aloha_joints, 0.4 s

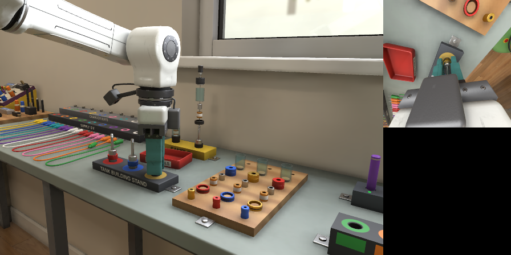R joints -95 60 100 81 -61 -77 60, 656 333 38, -1 0 -100, -79 -62 0, 20. Torso joints 505. Base. Camera 277 -80 246, 74 63 -23, 65 -76 2
[-1.656, 1.045, 1.742, 1.411, -1.060, -1.348, 1.046, 0.22, 0.505, 0.000, 0.000, 0.000]

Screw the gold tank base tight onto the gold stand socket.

[-1.625, 1.144, 1.855, 1.406, -1.168, -1.249, 1.921, 0.11, 0.504, 0.000, 0.000, 0.000]
